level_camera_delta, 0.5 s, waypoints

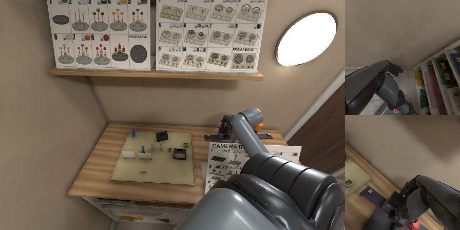R 306 559 503, 1 100 2, -2 -2 100, 25, tips 17 25 123, 25 67 124, 6 66 124, -14 43 56. L -357 931 -126, 41 60 69, 80 -59 3, 96, tips 17 13 122, 29 -106 123, 6 -107 125, -18 -107 121. Base. Head -40 42. Camera 1656, 0 67 75, 100 0 0

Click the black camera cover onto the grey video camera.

R502504500498500500485t504534487i499481494m500483492r500500500 L501499502500500500500 B500500500
